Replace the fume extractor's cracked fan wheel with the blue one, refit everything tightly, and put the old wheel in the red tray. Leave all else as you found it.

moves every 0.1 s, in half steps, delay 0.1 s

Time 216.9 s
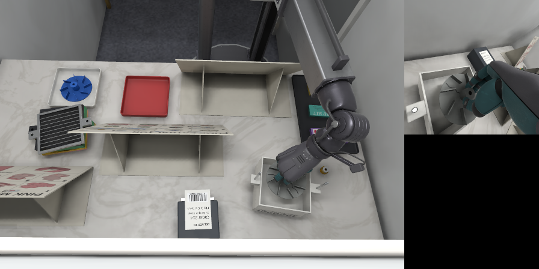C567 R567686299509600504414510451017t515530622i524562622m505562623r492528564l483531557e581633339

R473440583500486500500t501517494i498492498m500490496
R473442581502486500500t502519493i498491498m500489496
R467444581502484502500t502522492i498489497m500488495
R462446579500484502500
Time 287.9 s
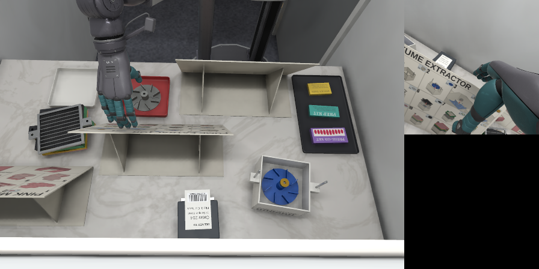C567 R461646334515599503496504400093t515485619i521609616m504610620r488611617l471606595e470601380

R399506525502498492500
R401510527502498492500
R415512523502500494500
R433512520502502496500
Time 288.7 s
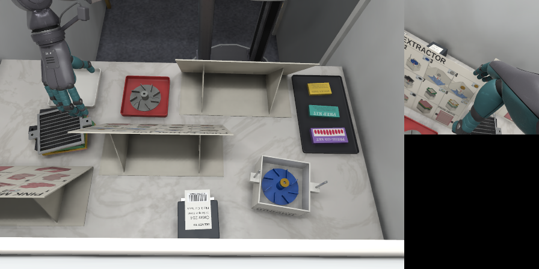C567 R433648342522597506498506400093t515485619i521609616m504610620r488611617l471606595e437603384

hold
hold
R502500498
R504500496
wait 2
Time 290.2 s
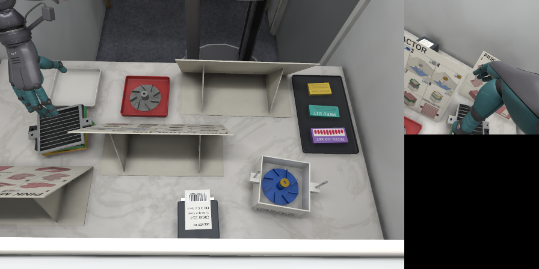C567 R412649342522597506498506400093t515485619i521609616m504610620r488611617l471606595e417603384

hold
hold
hold
hold
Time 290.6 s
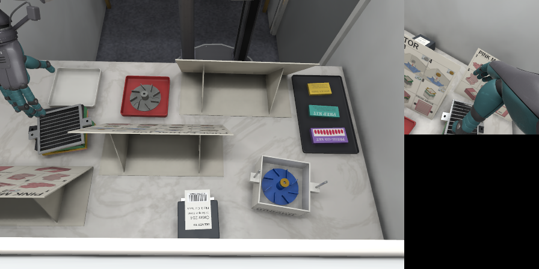C567 R408648342522597506498506400093t515485619i521609616m504610620r488611617l471606595e412603384

hold
hold
hold
R502526498
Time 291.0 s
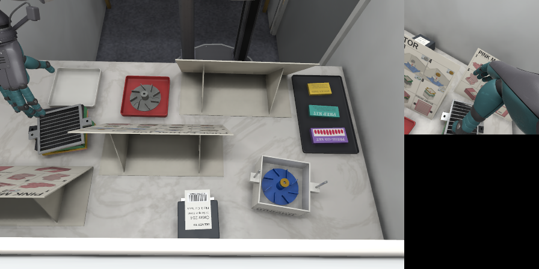C567 R407649342522597506498506400093t515485619i521609616m504610620r488611617l471606595e411603384

R500556496
R500578494
R500588494
R500594494
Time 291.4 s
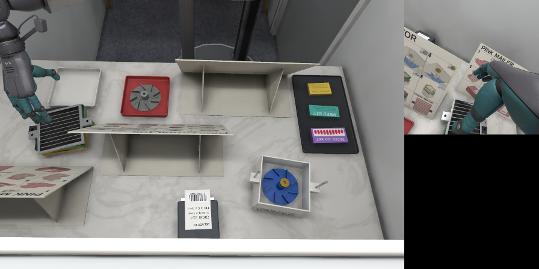C567 R407659342522597506498506400093t515485619i521609616m504610620r488611617l471606595e411612384

R498594494
R498594494
R500594494
R500594494
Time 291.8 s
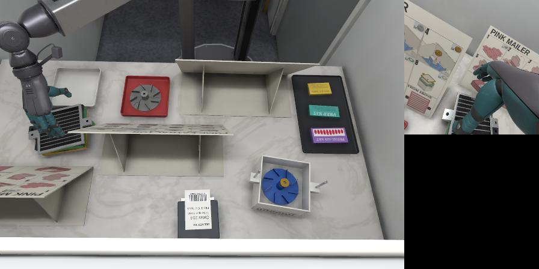C567 R406680341522597506498506400093t515485619i521609616m504610620r488611617l471606595e411630383

R500590496
R500574496
R500556498
R502532498
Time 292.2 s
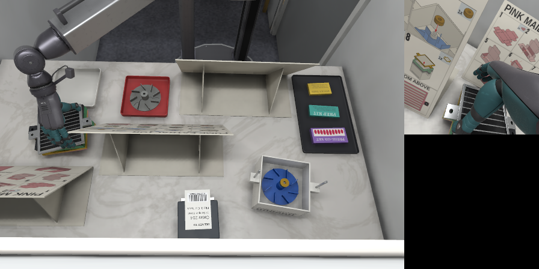C567 R406699340522597506498506400093t515485619i521609616m504610620r488611617l471606595e410647382

hold
hold
hold
hold
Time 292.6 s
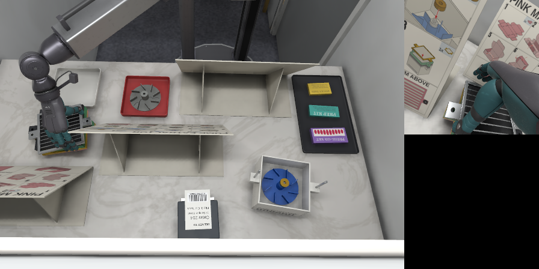C567 R406703340522597506498506400093t515485619i521609616m504610620r488611617l471606595e410650382

R500500500
hold
hold
R500500498
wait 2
R502520500498502504500
R504536500496502506500
R504528500
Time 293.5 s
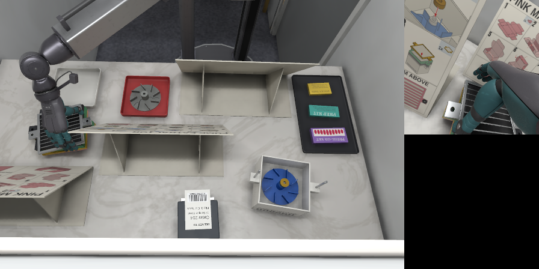C567 R406704340521598505497506400093t515485619i521609616m504610620r488611617l471606595e411652383

hold
hold
hold
Rt500503502i500496503m500498502r500494503l500497502
Rt500506503i500493504m500494503r500490503l500494504
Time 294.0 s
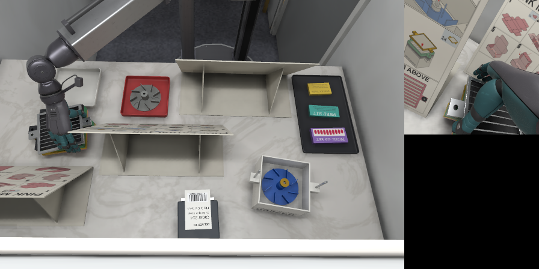C567 R406708340520598504497504400093t515485619i521609616m504610620r488611617l471606595e412655383

Rt500510503i500490504m500491503r500488502l500492505
Rt500511501i500489503m500489501r500499500l501492505
Rt500499500i500501500m500502500r500499500l500497502
Rt500522503i499492502m500498501r500495501
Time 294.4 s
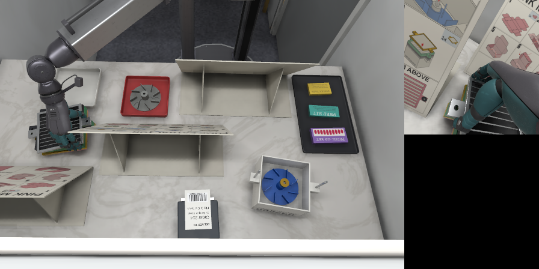C567 R406708340520598504497504400091t515492621i521597621m504600623r488605619l472598601e412655383

Rt502547497i499480502m500491501r500491503
Rt504566487i499467502m500482501r500489503
R504498498500498502500r501487503
R506496498498494506500t504566482i499463500m500479499l500499501
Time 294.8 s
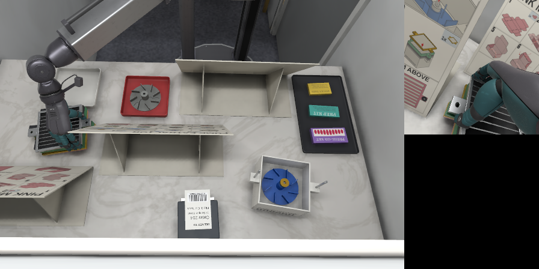C567 R406708340519598504497504400085t516498623i521597621m504599623r487605619l471598600e412655383

R506492498498494506500t504565482l501496502
R504486498498496506500t503565482
R502480498
R502474498
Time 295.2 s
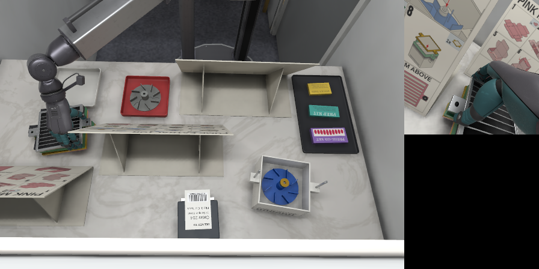C567 R407706340515599503501503400085t518498624i520597621m503598623r487603619l472594602e413653384

R500476500
Rt501565481i500462500
hold
hold
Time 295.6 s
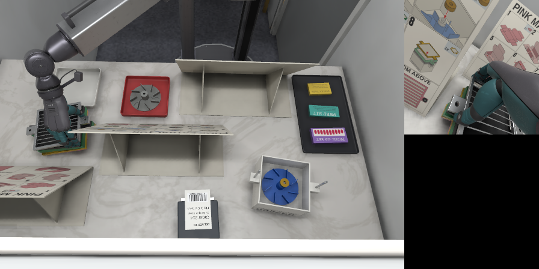C567 R407702340515599503501503400084t517498624i520597621m503598623r487602619l472594602e413650384

R502466498500500502500t500565481m502480499
R502430498
R504406500500502502500
R506400502
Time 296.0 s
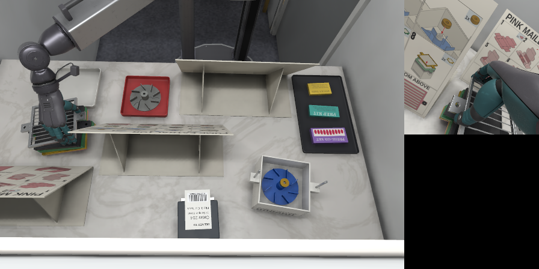C567 R407693340515599503500503400085t516498624i520596621m504598623r488602619l472594602e414643384

R510396502502504502500
R516394505502508502500
R524396507500512502500
R532402509500516502500
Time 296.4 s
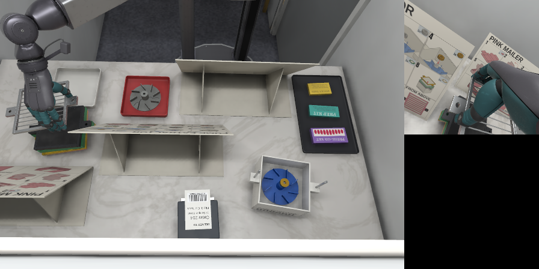C567 R409670341514599502496503400085t515498623i520596621m504598623r488602619l472594602e417624385

R550412510502520504500
R570424508502522506500
R586444497502520504500
R597458483502516504500
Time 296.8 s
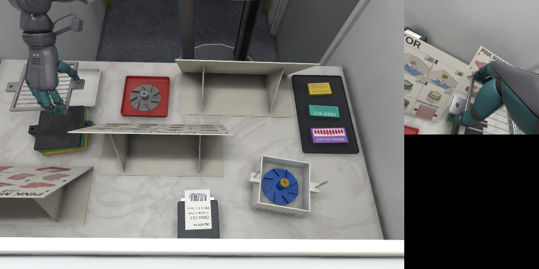C567 R421652343511599501480503402085t515498623i521596621m504598623r488602619l472594602e431608389

R599472473502510504500
R601480469502506502500
R599486465
R599486461500502500500
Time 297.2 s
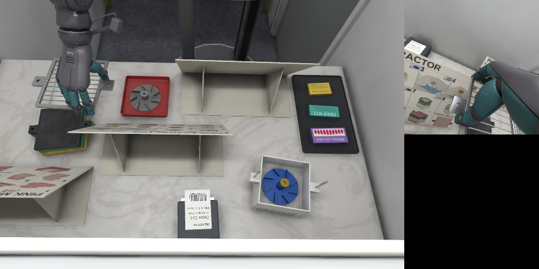C567 R443646338509600501473504404085t515498623i521596621m504598623r488602619l472594602e453602386

R599490459500502502500
R599492461
R599494461
R597494459502500500500
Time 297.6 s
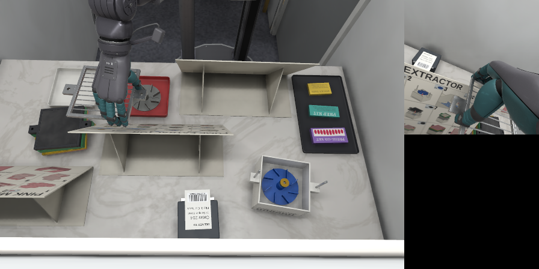C567 R464644330508600501472503404085t515498623i521596621m504598623r488602619l472594602e473600380

R597492459
R599492459500502502500
R599492461
R599492461
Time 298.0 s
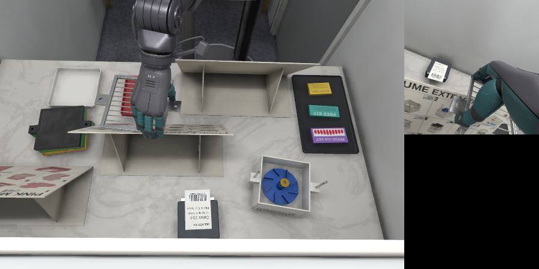C567 R486643321507600502471504404085t515498623i521596621m504598623r488602619l472594602e491599372

R597492461
R597492461500500500500
R597492459
R599492459t502565482i500464500r500489502
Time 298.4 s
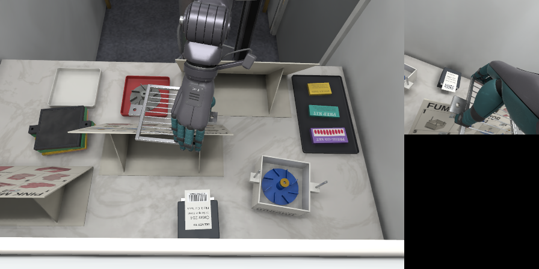C567 R507641313507600502470504405085t515498623i521596621m504598623r488602619l472594602e510597365

R597492461502502502500
R597492461
R597496461
R597500461
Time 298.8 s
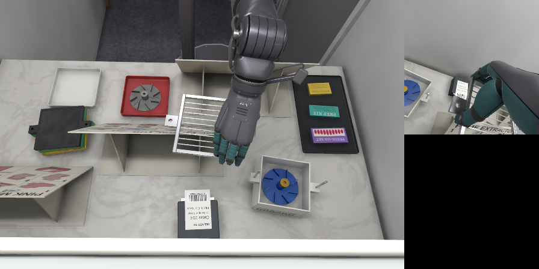C567 R529640304506600503469504405084t515498623i521596621m504598623r488603619l472594602e528595356

R595504463
R597510463500500502500
R595520463
R593530465500502502500
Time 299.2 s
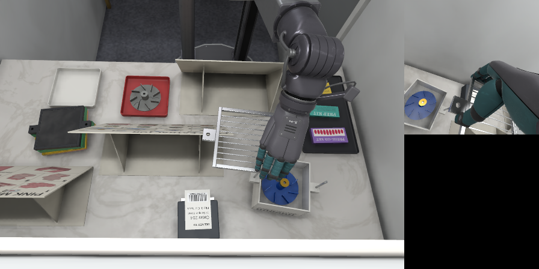C567 R551642296505600503469504405084t515498623i522596621m504598623r488603619l472594602e547596348

R589544469502502502500
R583554473502500502500
R571568476500500502500
R565576480500500504500
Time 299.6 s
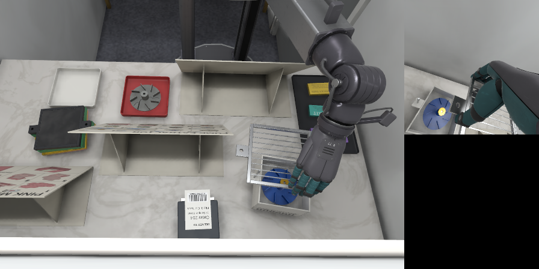C567 R570652290504600504468505405084t515498623i522596621m504598623r488603619l472594602e565604340

R561580484502500504500
R555580486
R538570489500500502500
R522558493
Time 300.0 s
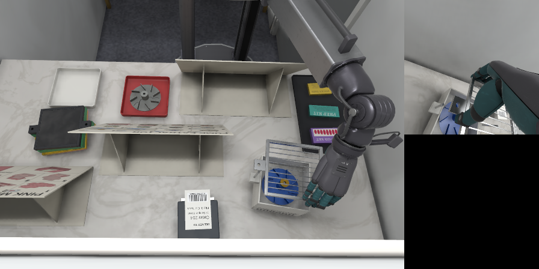C567 R582670287501600505468505405084t515498623i522596621m504598623r488603619l472594602e578618336

R510532496
R500508500502500500500
R496498500
hold
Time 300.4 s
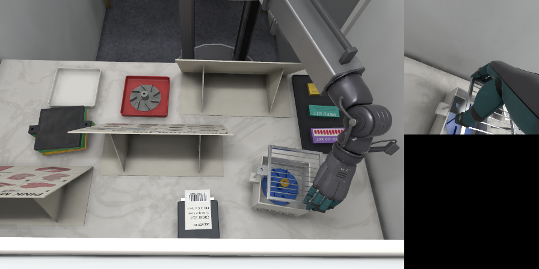C567 R585676286501600505468505405084t515498623i522596621m504598623r488603619l472594602e582626335

R498498500
hold
R496498502t503564482m500479500r500488502
hold
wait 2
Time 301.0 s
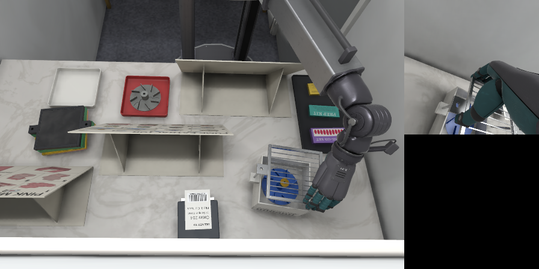C567 R584676286501600505468505405084t515497623i522596621m503598623r487602619l472594602e582625335

R498506498500502504500
R498514496500504506500
R498514496500504504500
R498508498
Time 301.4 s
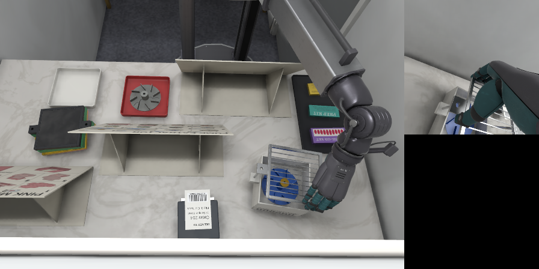C567 R584678286499600505467504406084t515497623i522596621m503598624r487602619l472594602e583627335

R498506500
R498506500500500498500
R496506500500500496500
R496504500500500494500
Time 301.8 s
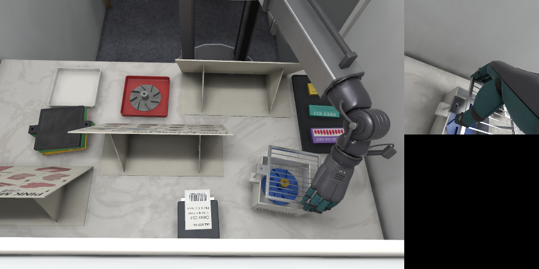C567 R585680286499600505466504406084t515497623i522596621m503598624r487602619l472594602e583629335

R496502500500500494500
R496502500498500496500
hold
R498500500500500498500
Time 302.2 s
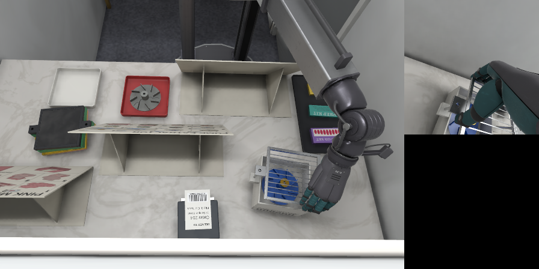C567 R584681286503600504466505406084t515497623i522596621m503598624r487602619l472594602e581630335

hold
hold
R496506498504500502500
R496514498
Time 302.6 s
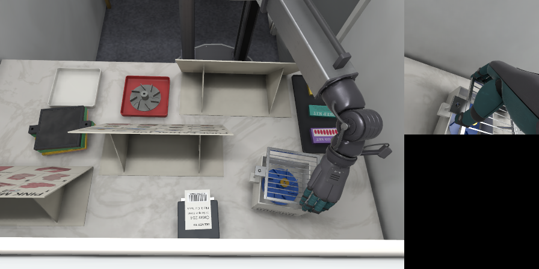C567 R584681286504600504466505406084t515497623i522596621m503598624r487602619l472594602e580630335

R498512496
R502506496502500500500
R502502500502502500500
R500504502t504564483i498464500m502480500r502488502
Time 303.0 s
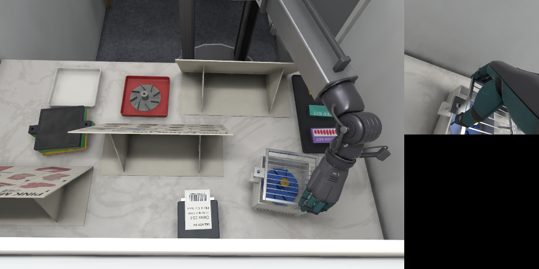C567 R584683285504600506466507406084t514497623i522596621m503598624r487602619l472594602e581631334

R496504504
R492500502
R494498498
R496500496
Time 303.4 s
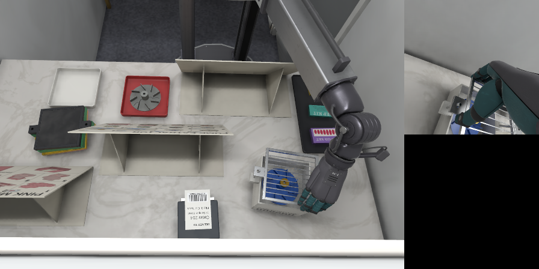C567 R584684286504600506465507406084t515497623i521596621m504598624r488602619l472594602e581632334

R498504498
R498508498
hold
R498502500
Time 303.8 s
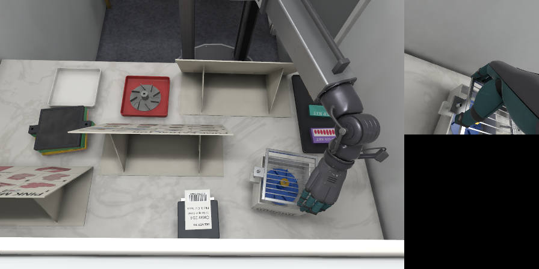C567 R584685286504600506465507406084t515497623i521596621m504598624r488601619l472594602e581633334

hold
hold
hold
hold
R500512500500498504500t505564482m501480499r500488502
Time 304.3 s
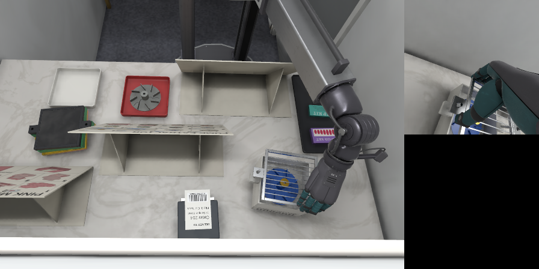C567 R584685286504600506465507406084t515497623i521596621m504598624r488601619l472594602e581633334

R502526500498496506500
R502532500
R500532500
R500530500
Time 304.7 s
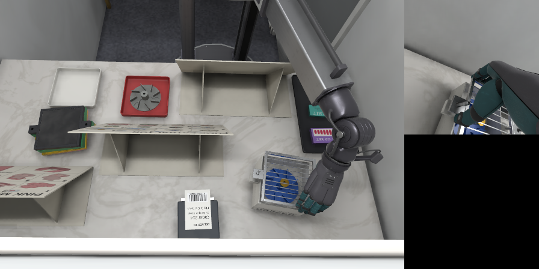C567 R585691286501600505467505406084t516497623i520596621m504598624r488601619l472594602e582638335

R500528500
R500518500500500498500
hold
hold
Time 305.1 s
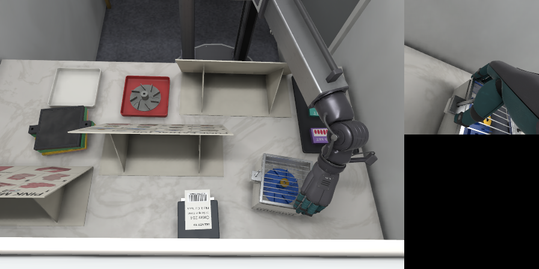C567 R585695286503600505468505406084t516497623i520596621m504598624r487601619l472594602e581642335

hold
R500504498t500535497i500481502m500490500r500494501
R500502498t501500500i499500500m501500500r500499500
Rt500499500i500501500m500501500r500501500
Rl500501500
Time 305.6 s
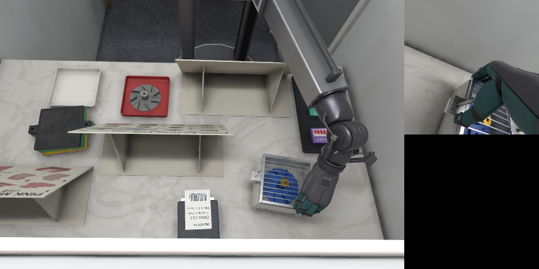C567 R585695286503600505468506406087t516496623i520598621m504599624r487602619l472594602e581642335

Rt500501500i501500500m500501500r500501500l500502499
R500502498t500501500i500501500m500501500r500502500
Rt500497498i500504498m500506499r500505500l500504498
R500498498t497491496i500510495m500510497r500508498l500507496
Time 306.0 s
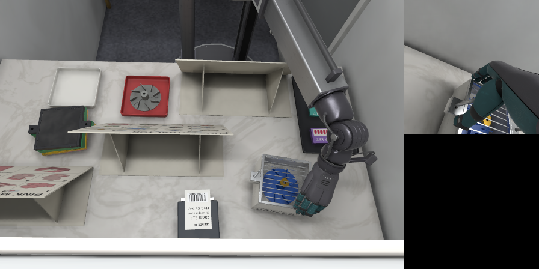C567 R585695286503600505468505406091t515494622i520598621m504600624r487603619l472596602e581642335

R500482498t497489495i501509496
R500464498t497489495l500505497
R498456500t502494497m500502499l500505497
R498462500t503500500i500501499
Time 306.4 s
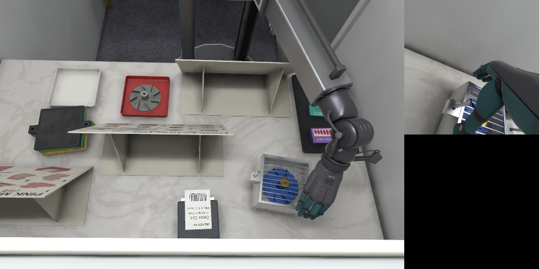C567 R585690286502600505467505406093t512481617i521608617m504610621r487611617l472602598e582639335

R498476500t505503502
Rt503504503
hold
Rt499502501
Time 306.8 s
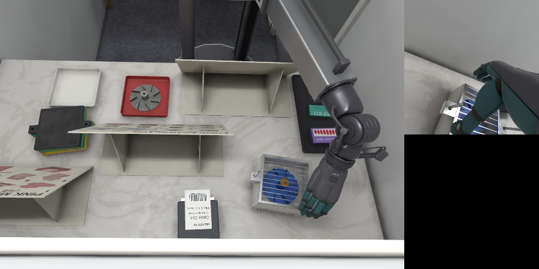C567 R585686286502600505467505406093t517484619i521608616m504610620r487611617l472606596e582634335

Rt498501500
hold
R496500498
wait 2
R498500500
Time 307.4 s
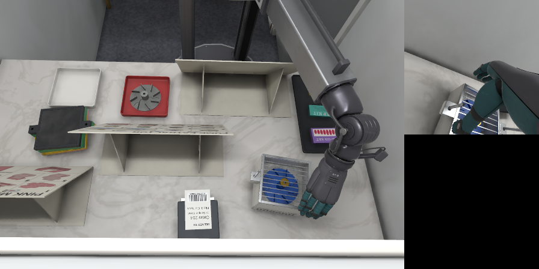C567 R585686286502600505467505406093t515485619i521608616m504610620r487611617l472606596e582634335

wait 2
R486470502
R470440503500498500500
R442434506
R418446509500498498500
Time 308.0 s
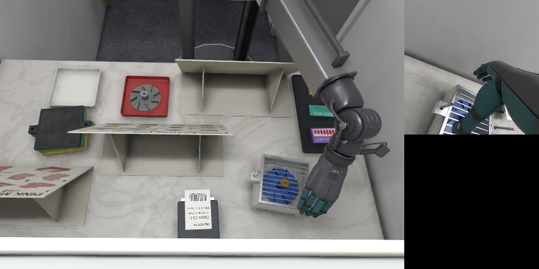C567 R581678286502600505468505405093t515485619i521608616m504610620r487611617l472606596e579629335

R402454511
R400462513500498498500
R400464511
R400466511500498500500
